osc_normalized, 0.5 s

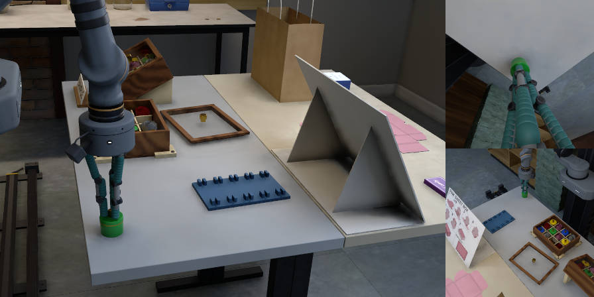R 321 -244 853, 1 0 -100, 100 -3 1, 12. Base. Camera 231 -1197 1435, 28 86 -42, 96 -29 5

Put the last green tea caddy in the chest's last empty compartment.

[-0.001, 0.001, 0.125, 0.000, 0.000, 0.000, 1.00, 0.000, 0.000, 0.000]
